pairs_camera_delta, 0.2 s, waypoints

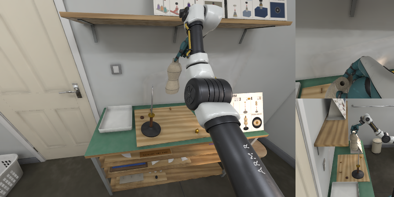R 167 -231 574, -46 67 58, 35 -46 81, 18, tips 15 24 124, 15 69 125, 6 45 63, -10 42 56, -22 42 51. Base. Camera 612, 1 -86 -51

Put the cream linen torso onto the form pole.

position x=-64 y=-36 z=-57 rotation rx=+1.0 ry=-7.8 rz=-1.9 grip=-16 thumb thumb_x=+1 thumb_y=+12 thumb_z=-2 index index_x=+2 index_y=-13 index_z=-3 middle middle_x=+0 middle_y=-1 middle_z=+0 ring ring_x=+0 ring_y=+0 ring_z=+0 little little_x=+1 little_y=-1 little_z=+1 | base forward=+0 left=+0 turn_left=-0.1
